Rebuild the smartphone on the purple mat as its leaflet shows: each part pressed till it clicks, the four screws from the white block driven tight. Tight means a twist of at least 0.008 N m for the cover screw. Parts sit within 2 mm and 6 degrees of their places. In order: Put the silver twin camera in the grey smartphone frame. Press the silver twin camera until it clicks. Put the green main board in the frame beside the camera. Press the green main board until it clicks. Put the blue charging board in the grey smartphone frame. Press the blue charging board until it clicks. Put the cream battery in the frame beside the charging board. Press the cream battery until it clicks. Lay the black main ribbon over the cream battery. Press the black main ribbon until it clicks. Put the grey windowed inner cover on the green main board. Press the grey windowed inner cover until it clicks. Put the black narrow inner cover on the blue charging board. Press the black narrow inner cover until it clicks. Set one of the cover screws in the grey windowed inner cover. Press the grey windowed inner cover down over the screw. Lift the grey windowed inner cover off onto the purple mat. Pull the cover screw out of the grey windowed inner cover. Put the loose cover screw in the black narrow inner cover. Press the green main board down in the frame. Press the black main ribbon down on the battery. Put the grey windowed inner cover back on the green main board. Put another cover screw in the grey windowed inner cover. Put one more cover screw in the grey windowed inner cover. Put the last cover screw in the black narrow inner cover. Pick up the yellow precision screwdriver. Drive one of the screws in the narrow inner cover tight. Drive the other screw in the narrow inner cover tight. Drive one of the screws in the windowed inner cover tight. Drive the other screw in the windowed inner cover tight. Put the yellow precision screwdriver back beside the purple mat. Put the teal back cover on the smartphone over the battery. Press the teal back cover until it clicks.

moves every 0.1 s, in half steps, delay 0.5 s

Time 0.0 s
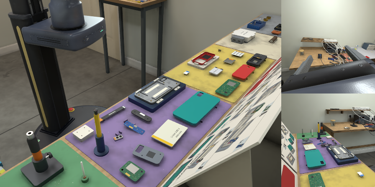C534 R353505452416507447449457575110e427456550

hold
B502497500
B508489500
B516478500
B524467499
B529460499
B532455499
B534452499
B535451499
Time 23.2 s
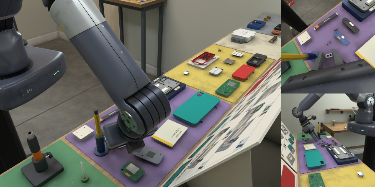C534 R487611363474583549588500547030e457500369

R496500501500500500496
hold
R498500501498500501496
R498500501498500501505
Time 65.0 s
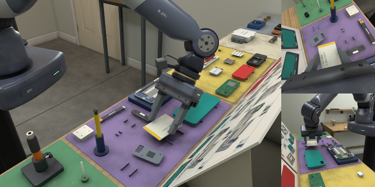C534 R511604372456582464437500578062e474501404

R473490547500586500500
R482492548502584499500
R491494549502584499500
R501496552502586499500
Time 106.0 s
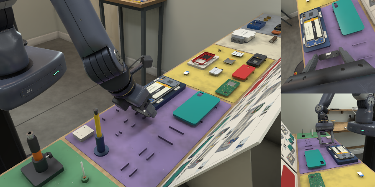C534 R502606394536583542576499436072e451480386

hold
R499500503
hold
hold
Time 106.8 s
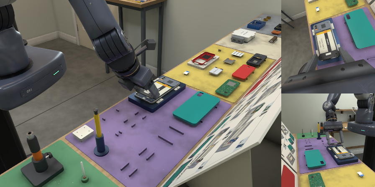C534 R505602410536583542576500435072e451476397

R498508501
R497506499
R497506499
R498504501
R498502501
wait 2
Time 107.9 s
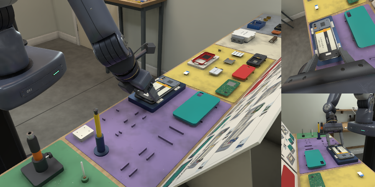C534 R504605410536583542576500435072e453478396

hold
R497500499
hold
R498498501
R498494501
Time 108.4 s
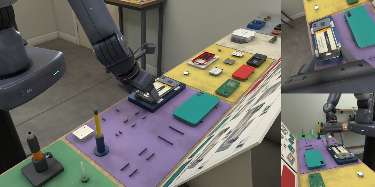C534 R504605410536583542576500435084e453478396

R498492501
R497492499
R497492499
hold
hold
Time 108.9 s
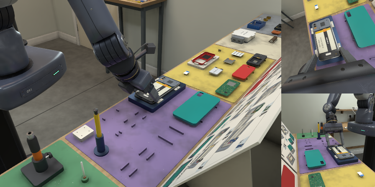C534 R504605410536583542576500435078e453478396

R500500500500500500496
hold
R498498501500500500496
R498498501500500500496
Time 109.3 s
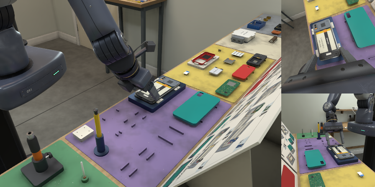C534 R504603410536583542576500435078e452477397

hold
R499500498500500500496
hold
R498498501500502500496
hold
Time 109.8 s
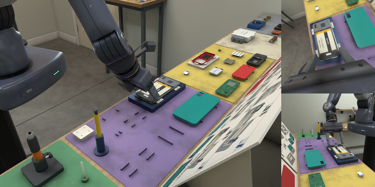C534 R504604410536583542576500435073e452477397

R498498501500500500496
hold
R497500499500500500496
hold
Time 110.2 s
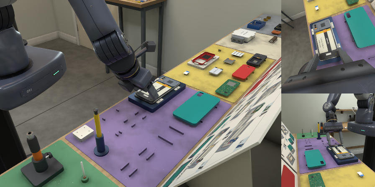C534 R504604410536583542576500435066e452477397

R498498501500500500497
R500498500
R500500500
hold
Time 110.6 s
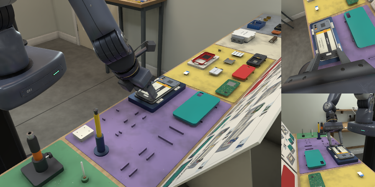C534 R504603411536583542575500434058e452477397

R498502501
R498504501
R498504501
R500504500
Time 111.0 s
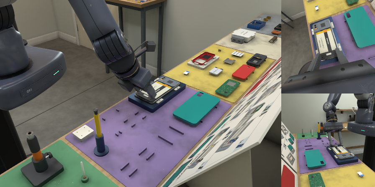C534 R504603410536583542575500434051e452477397

hold
hold
hold
R498496501
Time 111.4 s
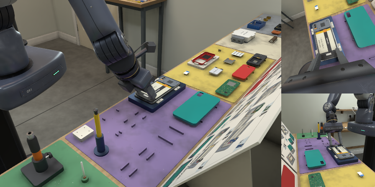C534 R504604411536583542575500434051e453477397

R497492499499498498500
R491490492495492497500
R482492483489482497460
R468494466477462493460
R452496451465444490462
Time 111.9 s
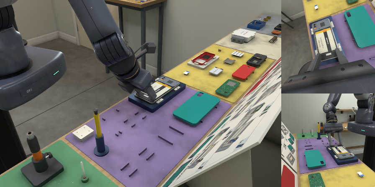C534 R505605411536583542575500434050e453478397

R441496442460432492500
R436500435456424495500
R434502429457422497500
R432504428460420499500
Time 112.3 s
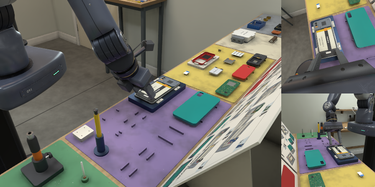C534 R503603409535585541580496440047e451476396

R431504430463418502500
R434506433466418505500
R437508437469422508500
R445510442474430511500
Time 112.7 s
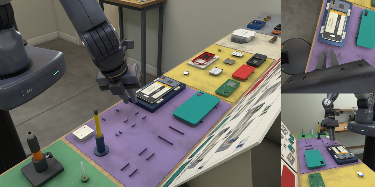C534 R491603396523593529597480489011e445472394

R461508458482448508500
R477506476489468506500
R489504491493486504500
hold
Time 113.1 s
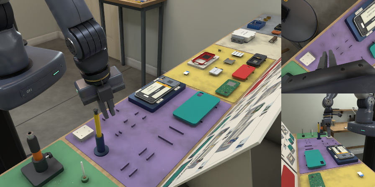C534 R477604381510599512584485553008e440469392

R498500501500500500500
hold
hold
hold
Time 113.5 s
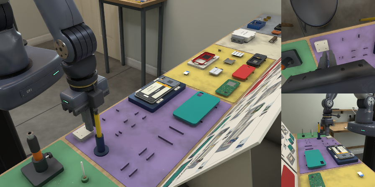C534 R468606371503600500556498583008e439469389

hold
R498502501
R496504501
R494508502
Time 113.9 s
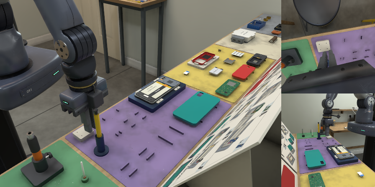C534 R468606371502600499555500584008e439469389

R495510504
R495508504
R496506501
hold
R498500501
hold
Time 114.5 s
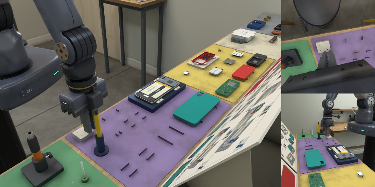C534 R467607371502600499555500584008e439470389

hold
R498502501
R498504501
R500504500
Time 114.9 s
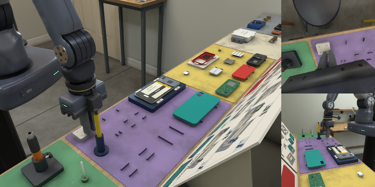C534 R467609372502600499555500583008e440471388

hold
hold
R500498500
R498498501
hold
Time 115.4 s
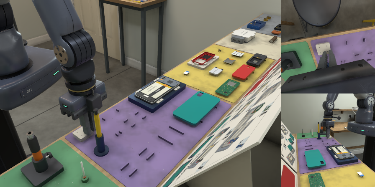C534 R466609372502600499555500583008e441471388

R498498501
hold
hold
hold
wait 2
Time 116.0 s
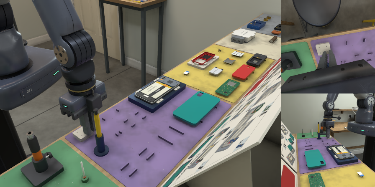C534 R466609372502600499555500583008e441471388

R498502501
hold
hold
hold
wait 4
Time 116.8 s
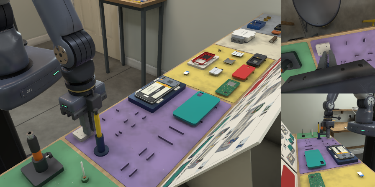C534 R466609372502600499555500583008e441471388

R500500500500500500503
R500500500500500500503
R498500501500500500495
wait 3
R500500500
hold
hold
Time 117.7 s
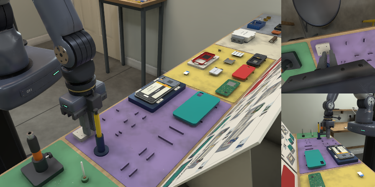C534 R466609372502600499555500583010e441471388

hold
R498482501
R498464501
R498472501
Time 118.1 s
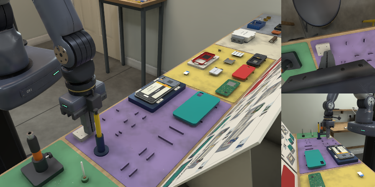C534 R466609372502600499555500583002e441471388

hold
hold
hold
R505496515
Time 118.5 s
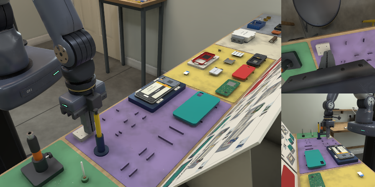C534 R466608372502600499555500583002e440470389

R515494533
R529490556500504500500
R542486575
R555486585500504500500
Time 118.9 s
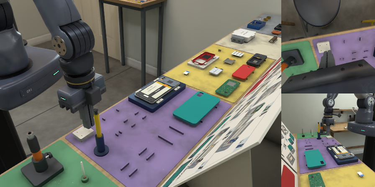C534 R466604372502600499555500583002e437468391

R565488588500504500500
R571492588500504500500
R574494583502504499500
R580496577502504499500
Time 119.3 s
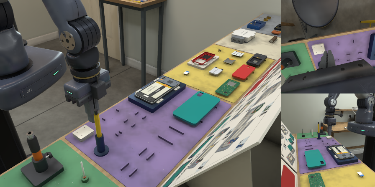C534 R470603379501600499556500583002e439467395

R586498570501504497500
R589500565501504497500
R592502562502504499500
R597506556502504499500
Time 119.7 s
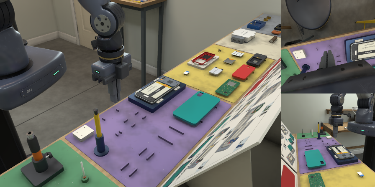C534 R484601399501600498558501581002e444467408

R598508548500506500500
R592510537
R581512528501504497500
R559510518
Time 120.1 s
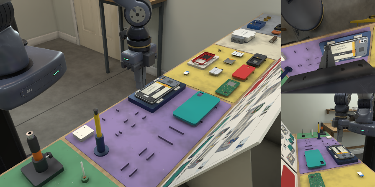C534 R502600415502600498561500579002e452473417

R532506508
R513502502
hold
hold
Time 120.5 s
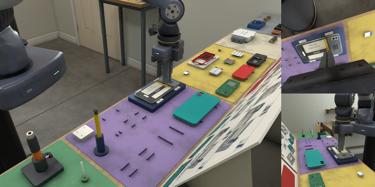C534 R523602426501600498564501577002e463484423

hold
hold
hold
hold
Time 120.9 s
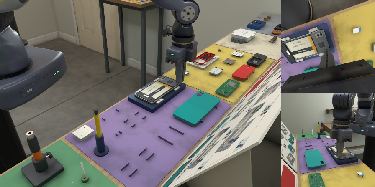C534 R533604429501600499565500576002e468490424

hold
hold
R497496497
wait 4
R494500502
R492502503
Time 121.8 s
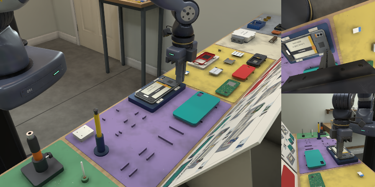C534 R533604429502600499565500576002e468490424

R492502503
R492500503
R494500502
R496500499
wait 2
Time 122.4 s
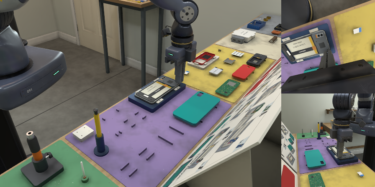C534 R532604429502600499565500576002e468490424

hold
hold
R496498499
hold
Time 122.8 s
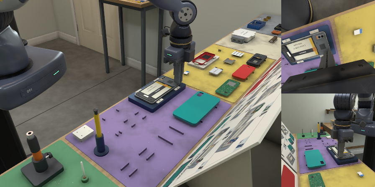C534 R531605430502600499565500576002e467489425

hold
hold
hold
hold
hold
R500498500
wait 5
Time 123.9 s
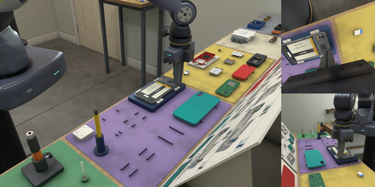C534 R531605430502600499565500576002e467489425

hold
hold
R497498497
hold
R497498499
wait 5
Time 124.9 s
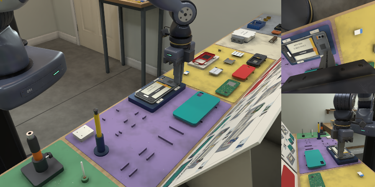C534 R531605430502600499565500576002e467489425

R497502499
R497504499
R497504499
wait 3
R497498499500500500507
hold
hold
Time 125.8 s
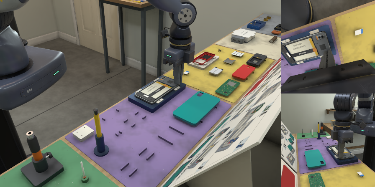C534 R531606429502600499565500576002e468490425

hold
hold
R498494501
R498490501
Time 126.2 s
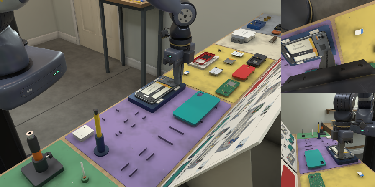C534 R531606429502600499565500576005e468490425

R499490498
R499494496
R501496496
R503494495
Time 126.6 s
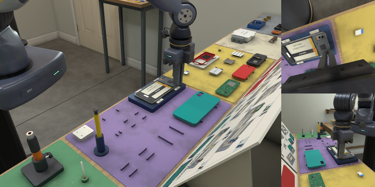C534 R531606429502600499565500576008e468490425

R503494495
R503494495
hold
hold
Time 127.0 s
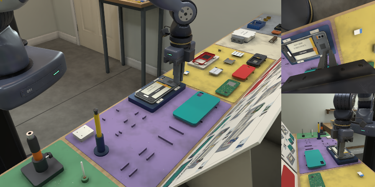C534 R531605429502600499565500576008e467489425

hold
R497498499
hold
hold
